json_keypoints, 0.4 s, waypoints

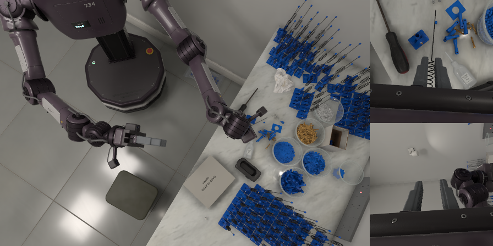R 670 172 1052, 38 89 26, -2 29 -96, 28. L 652 504 829, -8 43 -90, 97 24 3, 10. Camera 791 215 1786, -22 6 -97, 23 97 1
{"right": {"points": [624.0, 65.4, 1021.1, 670.5, 164.7, 1075.5, 669.7, 178.7, 1029.3]}, "left": {"points": [661.0, 451.6, 936.6, 666.4, 507.1, 829.3, 637.0, 500.0, 828.4]}}

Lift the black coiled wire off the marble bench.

{"right": {"points": [624.0, 65.2, 1020.8, 670.5, 164.5, 1075.2, 669.7, 178.4, 1029.0]}, "left": {"points": [636.7, 385.3, 1018.5, 681.5, 423.5, 913.4, 662.4, 424.9, 907.7]}}
